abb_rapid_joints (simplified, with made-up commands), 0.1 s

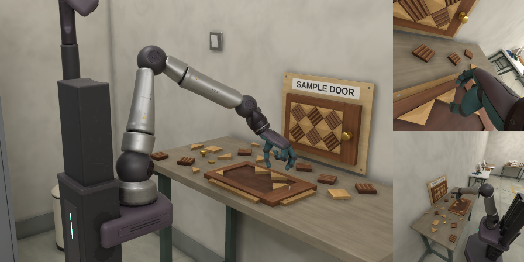R joints -32 26 -59 105 3 29 33, 527 -182 862, 1 -1 -100, 61 -80 1, 49, tips 15 16 124, 24 80 125, 6 79 125, -10 40 66, -21 39 59. Torso joints 494. Base. Camera -620 -1150 1377, 61 75 -26, 78 -63 0
MoveAbsJ [-32.5,25.6,-59.0,104.8,2.7,29.0,33.3], v10, fine, tool0;
g_MoveTo 48.6;
Set_thumb [15.5,15.9,123.9];
Set_index [23.5,79.6,125.0];
Set_middle [6.3,79.4,124.8];
Set_ring [-9.9,40.0,65.6];
Set_little [-21.3,38.8,59.1];
Set_torso [494.1];
Set_base [0.0,0.0,0.0];

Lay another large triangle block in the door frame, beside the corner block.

MoveAbsJ [-38.1,28.6,-60.2,100.9,2.4,33.6,38.9], v300, fine, tool0;
g_MoveTo 41.9;
Set_thumb [15.5,19.4,123.5];
Set_index [23.5,78.2,125.0];
Set_middle [6.3,77.1,124.5];
Set_ring [-10.0,40.7,65.1];
Set_little [-20.9,38.7,59.7];
